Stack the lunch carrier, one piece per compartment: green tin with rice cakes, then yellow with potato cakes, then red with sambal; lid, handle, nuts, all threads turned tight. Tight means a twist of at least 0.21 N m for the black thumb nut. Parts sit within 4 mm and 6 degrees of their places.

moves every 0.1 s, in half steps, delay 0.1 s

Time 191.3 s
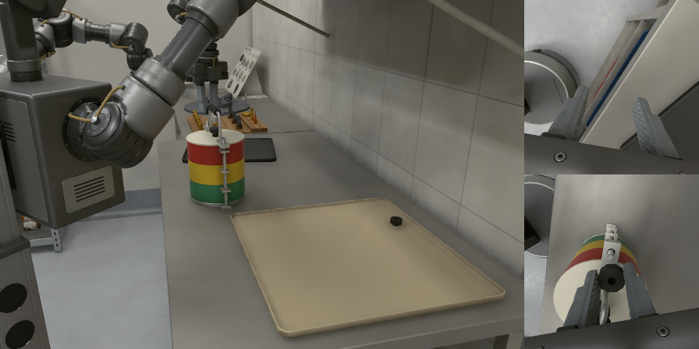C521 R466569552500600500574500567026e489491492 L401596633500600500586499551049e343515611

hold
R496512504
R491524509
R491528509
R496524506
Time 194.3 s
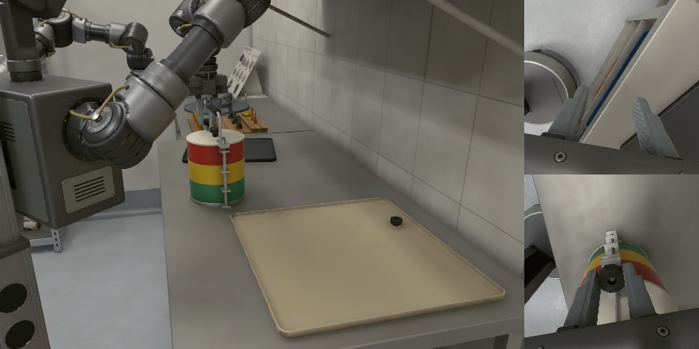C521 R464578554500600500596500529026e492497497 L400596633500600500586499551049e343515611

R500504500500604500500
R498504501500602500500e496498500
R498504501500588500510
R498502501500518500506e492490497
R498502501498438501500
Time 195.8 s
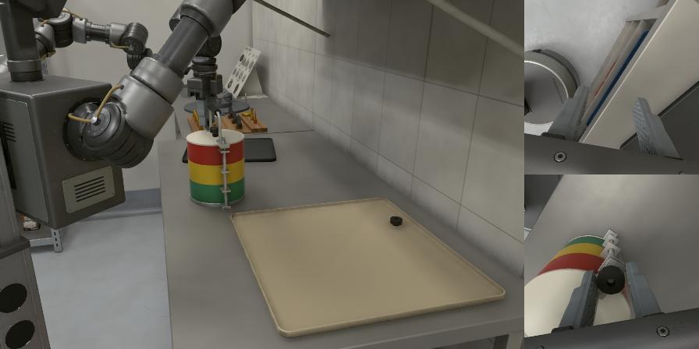C521 R464578554500600500532500595032e485490495 L401596633500600500586499551049e343515611

R502500499500540500500e504500498
R501500497500588500500
R499500498500614500500
R499500503500618500500
R499500503500618500500e510512506
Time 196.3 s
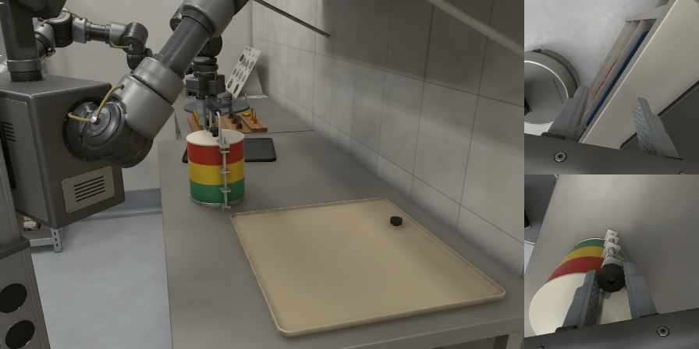C521 R465578553500600500565500576027e487491495 L401596633500600500586499551049e343515611

R499500503500616500496
R499500503500616500500
R499500503500618500500
R501500502500618500500e511512504
R500500500500602500510
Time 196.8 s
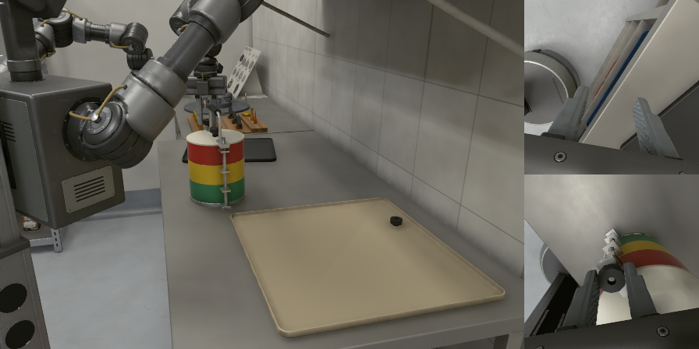C521 R464578553500600500598500482027e490495497 L401596633500600500586499551049e343515611

R500500500500524500505
R500500500500440500500
R500500500500394500500
R500498500500384500500e486482494
R500498500502382499500
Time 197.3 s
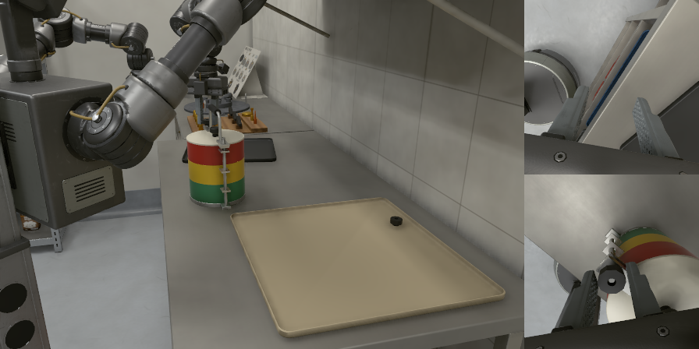C521 R465578554500600500598500481032e490495497 L401596633500600500586499551049e343515611

R499500498502384499500
R499500498500382500500
R500500500500384500500e483484493
R500500500500382500500
R499500498500396500492
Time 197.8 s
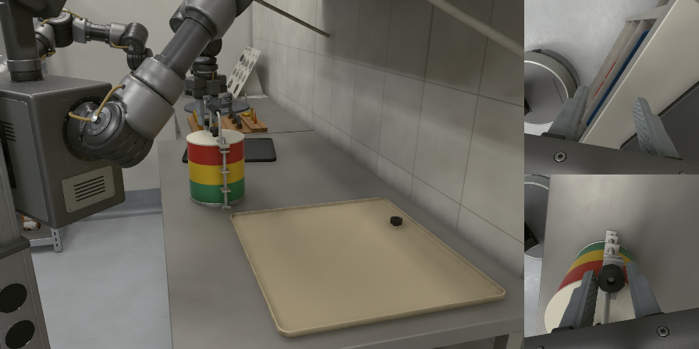C521 R465578554500600500558500581032e486490495 L401597633500600500586500551049e343515611

R499498498500474500500
R500500500500560500500
R501500502500608500500e512512505
R500500500500618500500
R500500500500618500495
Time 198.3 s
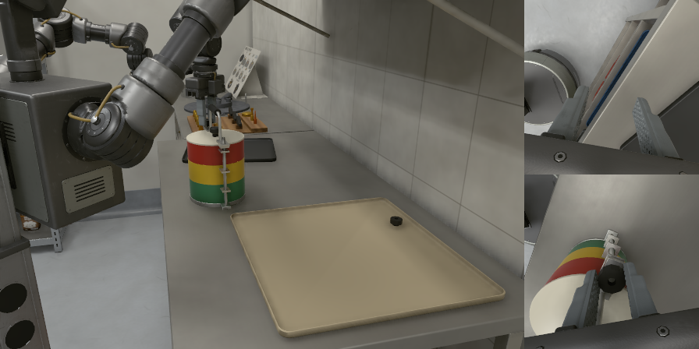C521 R464578554500600500565500576027e486491495 L401596633500600500586499551049e343515611

R500500500500618500500
R500500500500618500500e511512504
R500500500500618500500
R500498500500616500500
R500498500500602500510
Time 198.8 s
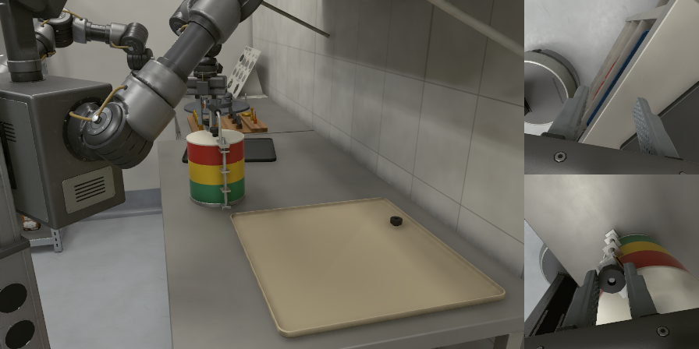C521 R464578554500600500599500483027e490494496 L401596633500600500586499551049e343515611

R500498500500526500505e502500499
R500498500500442500500
R497500499500394500500
R497500499500382500500e487484493
R500500500500382500500
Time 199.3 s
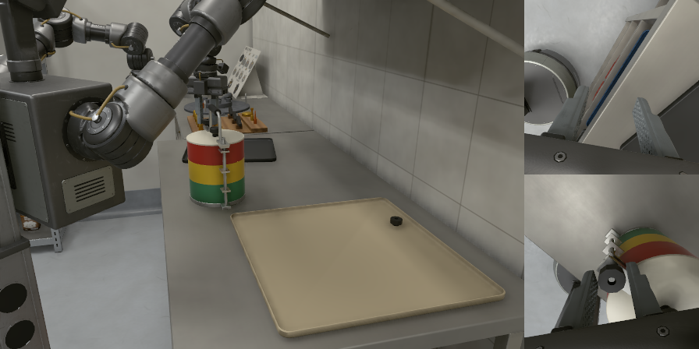C521 R464578554500600500598500481032e490495497 L400596633500600500586499551049e343515611

R502500499500384500500
R500500500500384500500e487486493
R500500500500382500500
R500500500500382500500
R500498500500398500492
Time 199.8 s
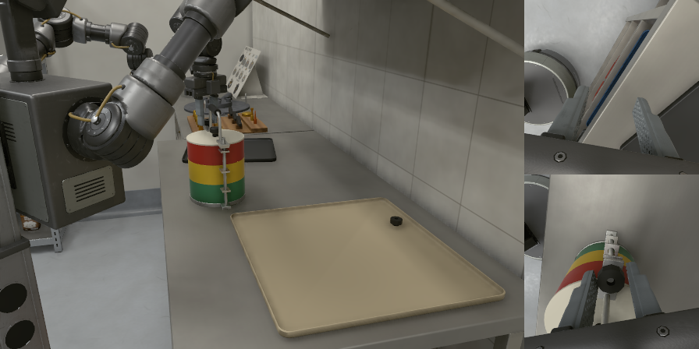C521 R464578554500600500566500575032e486491495 L401597633500600500586500551049e343515611

R500498500500476500500e496494496
R499500498500560500500
R501500502500608500500
R500500500500616500500e515514504
R500500500500618500497
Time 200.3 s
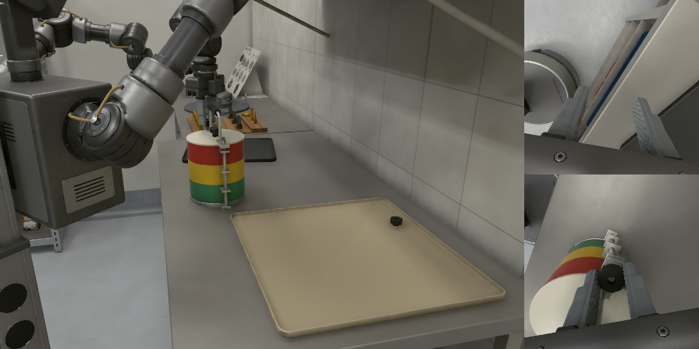C521 R464578553500600500565500576026e486491495 L401596633500600500586499551049e343515611

R500500500500618500500
R500500500500618500500e513512504
R500500500500618500500
R500500500500618500500
R500500500500610500500
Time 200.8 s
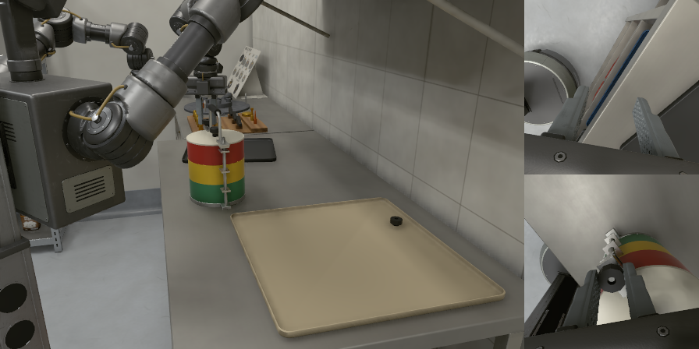C521 R464578554500600500598500483026e490494497 L401596633500600500586499551049e343514611

R500500500500570500500e504506503
R500500500500530500500
hold
hold
hold
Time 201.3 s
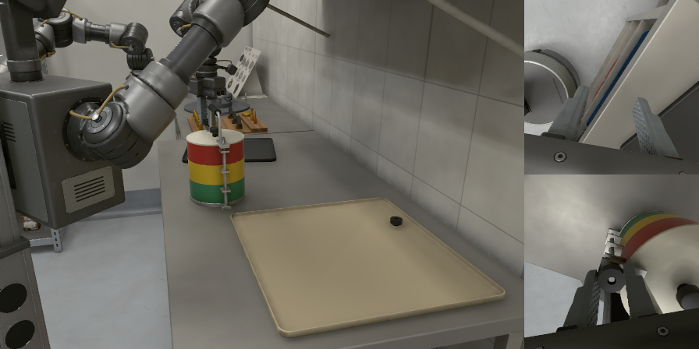C521 R464578553500600500576500435026e491496497 L400596633500600500586499551049e343515611

R500500500500452500506
R500500500500406500500
R500500500500384500500e487484493
R500500500502382499500
R500498500502382499500
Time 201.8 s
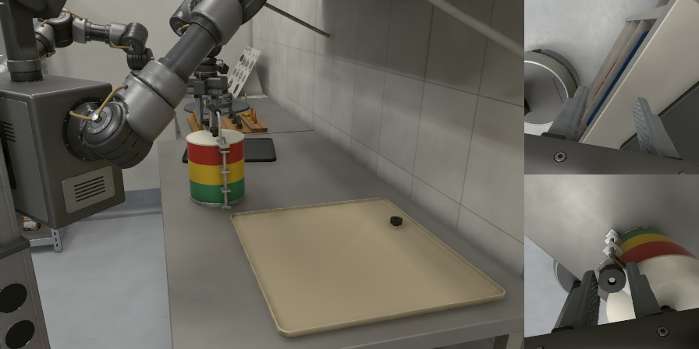C521 R465578554500600500598500481032e490495497 L400596633500600500586499551049e343515611

R499500498500382500500
R500500500500382500500e486484494
R500500500500382500500
R500498500500382500500
R499498498500390500500
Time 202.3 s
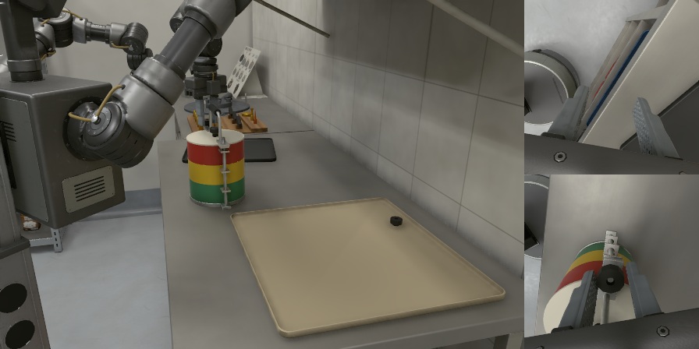C521 R465578554500600500566500575032e487491495 L401596633500600500586500551049e343515611

R499500498500428500500
R499502498500478500492
R500500500500540500500e502502499
R500500500500588500500
R500500500500612500500
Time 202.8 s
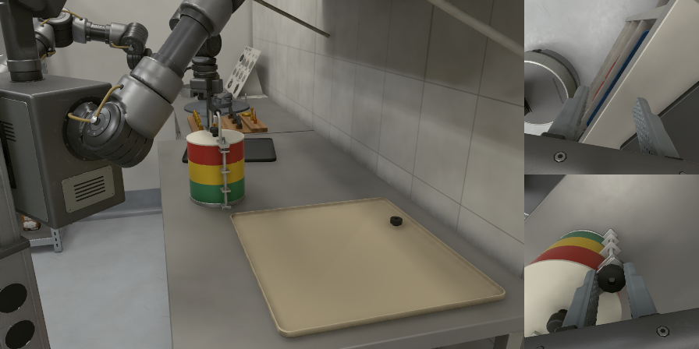C521 R464578553500600500530500595027e485490495 L400597633500600500586499551049e343515611

R500500500500618500496e513512504
R500500500500618500500
R500500500500616500500
R500500500500616500500
R499500498500618500500e513512503
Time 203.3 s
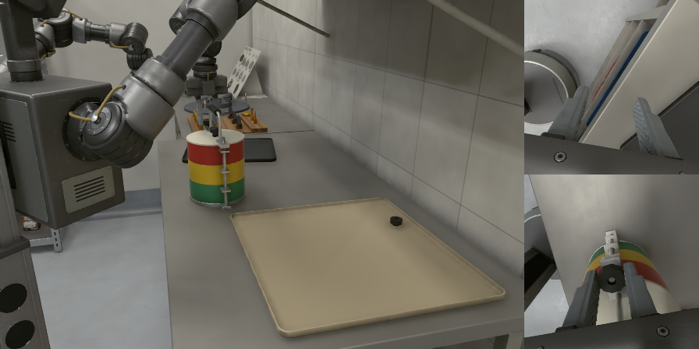C521 R464578554500600500597500525027e489493496 L400596633500600500586499551049e343515611

R499500498500618500500
R499500498500602500510
R499500498500526500505
R499498498500442500500e493490495
R499498498500392500500
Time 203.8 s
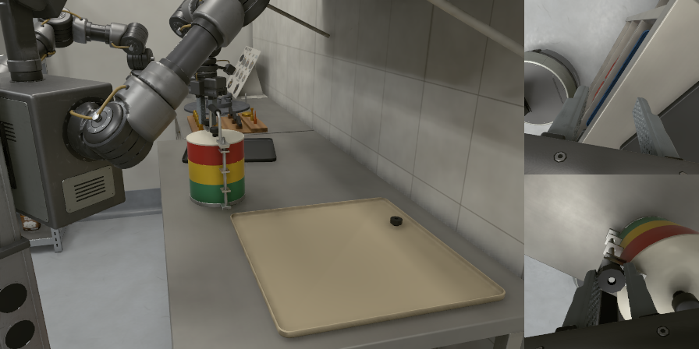C521 R464578553500600500585500448032e491496497 L401597633500600500586500551049e343515611

R498498501500382500500
R498500501500382500500e486486494
R501500502500382500500
R500500500500382500500
R500500500500382500500e487484493
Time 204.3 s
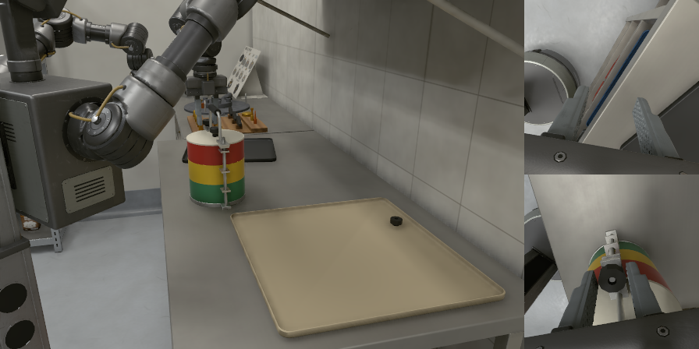C521 R464578554500600500590500543032e488492496 L401597633500600500586500551049e343515611

R499500498500382500500
R500500500500398500492
R502500499500476500500
R500500500500560500500
R500500500501608502500e513510503
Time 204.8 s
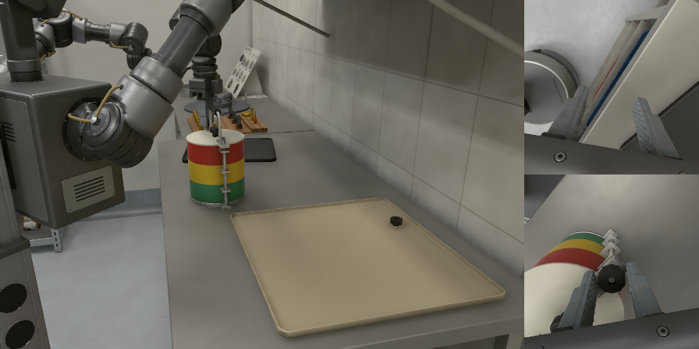C521 R464578553500600500532500595032e485490495 L400596633500600500586499551049e343515611

R500500500500616500500
R500498500500618500500
R499500498500618500500
R499500498500618500500
R499500498500616500500e509512504
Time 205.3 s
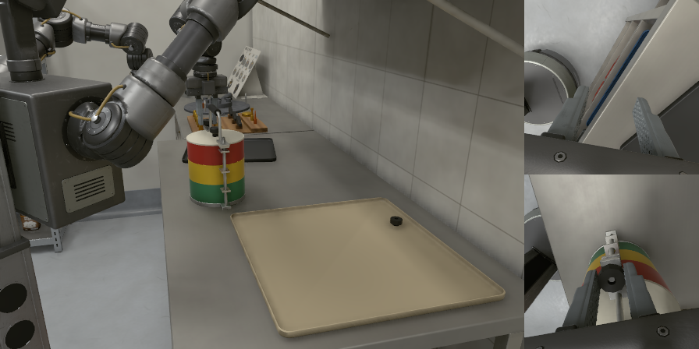C521 R464578554500600500597500524027e489493496 L400597633500600500586499551049e343515611

R499500498500618500496
R499500498500602500510
R499500498498526501505
R499500498500440500500e494490496
R500500500500394500500
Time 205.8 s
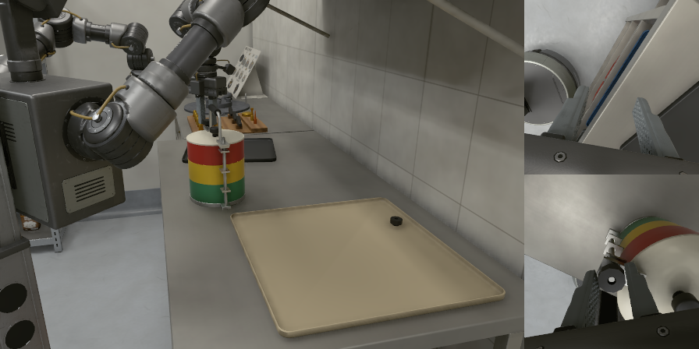C521 R464578553500600500586500448036e491496497 L401597633500600500586500551049e343515611

R498498501500384500500
R498500501500384500500e486486494
R500500500500382500500
R502500499500382500500
R500498500501382502500e487484491
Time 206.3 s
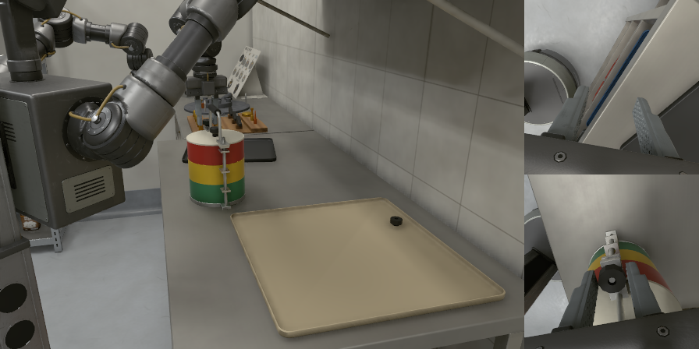C521 R464578554500600500590500543032e488492496 L401597633500600500586500551049e343515611

R499500498501382502500
R499500498500398500492
R500500500500474500500
R500500500500560500500
R500500500500606500500
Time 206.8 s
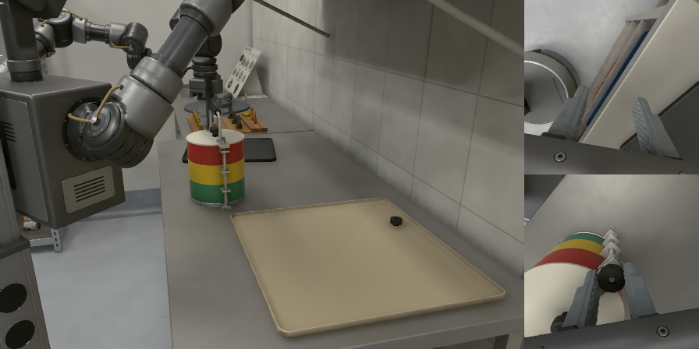C521 R464578553500600500532500595026e485490495 L400596633500600500586499551049e343515611

R500500500500618500500e512512505
R500500500500618500500
R500500500500616500500
R499500498500618500500
R499500498500618500500e509510504
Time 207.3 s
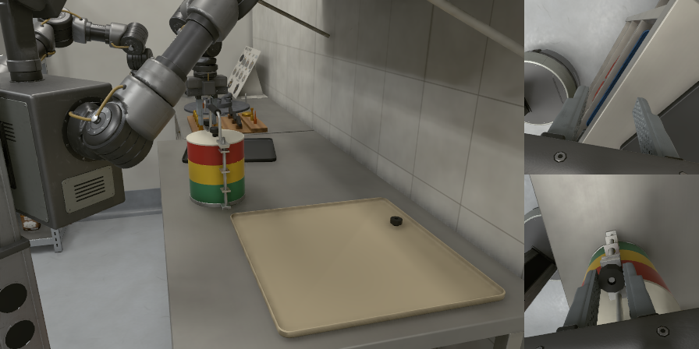C521 R464578554500600500597500525026e489493496 L400596633500600500586499551049e343515611

R499500498498618501500
R499498498498602501506
R499498498500526500500
R499498498500442500500
R499500498500392500500e486484494
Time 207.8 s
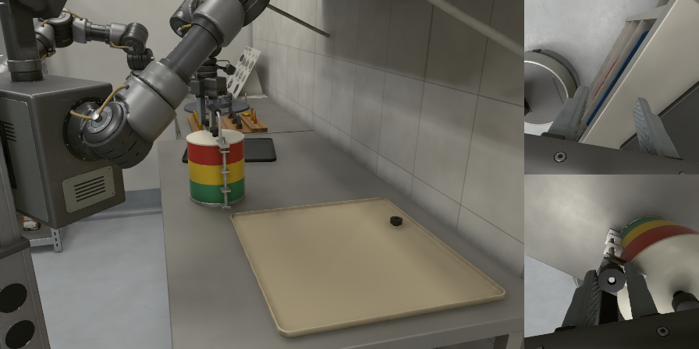C521 R464578554500600500585500447032e491496497 L401597633500600500586500551049e343515611

R498500501500382500500
R500500500500382500500
R500500500500382500500
R500500500500382500500e487484493
R500500500501382502500
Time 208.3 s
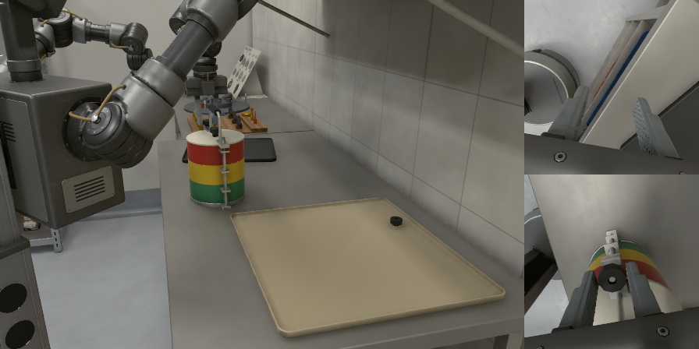C521 R464578553500600500590500543032e488493496 L400597633500600500586499551049e343515611

R499498498500382500500
R500500500500390500500
R500500500500430500500e488490495
R500500500500472500500
hold
